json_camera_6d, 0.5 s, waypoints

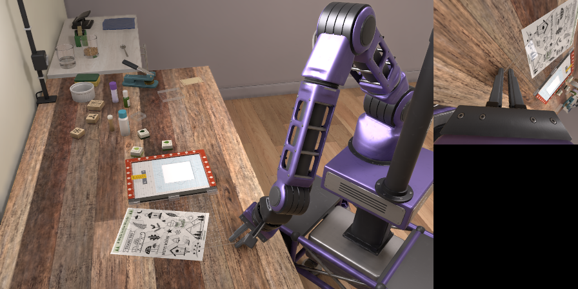R 49 239 1000, -41 53 74, -70 -71 13, 9. Camera 795, 0 -81 -58
{"arm": {"position": [0.049, 0.239, 1.000], "rotation": [-0.591, 0.465, -0.660, -0.697, -0.706, 0.127], "gripper": 0.009}}

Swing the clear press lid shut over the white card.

{"arm": {"position": [0.049, 0.237, 1.000], "rotation": [-0.590, 0.468, -0.657, -0.594, -0.803, -0.038], "gripper": 0.009}}
